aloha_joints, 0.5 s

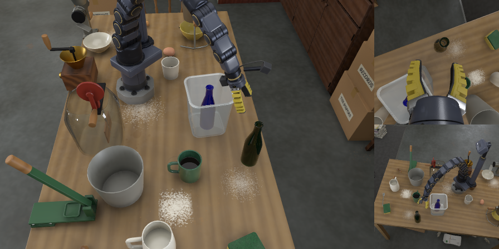R joints 5 10 -4 23 29 11 140, 504 26 264, 42 15 -90, 34 -94 0, 55. Camera 796 -569 915, -42 48 -77, 75 66 0
[0.091, 0.173, -0.078, 0.408, 0.507, 0.200, 2.449, 0.63]

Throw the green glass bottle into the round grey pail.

[0.128, 0.218, -0.104, 0.366, 0.514, 0.205, 2.498, 0.61]
